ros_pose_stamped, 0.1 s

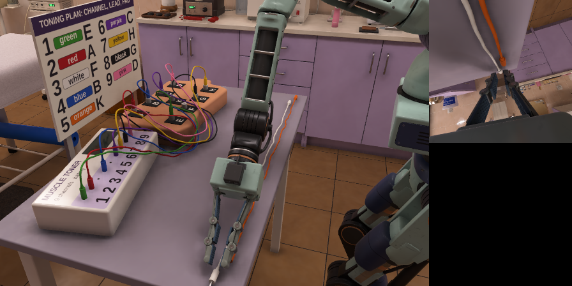R 345 520 33, -11 82 -57, -99 -12 2, 19. Base. Camera 133 965 549, 38 -78 -49, -90 -44 -1
pose: {position: {x: 0.3449, y: 0.5203, z: 0.0335}, orientation: {x: -0.660, y: 0.590, z: 0.352, w: 0.303}}
gripper: {position: 0.0187}
base: {forward: 0.0000, left: 0.0000, turn_left: 0.000}

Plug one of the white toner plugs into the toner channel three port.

pose: {position: {x: 0.3436, y: 0.5297, z: 0.0195}, orientation: {x: -0.659, y: 0.591, z: 0.351, w: 0.304}}
base: {forward: -0.0001, left: 0.0000, turn_left: 0.000}
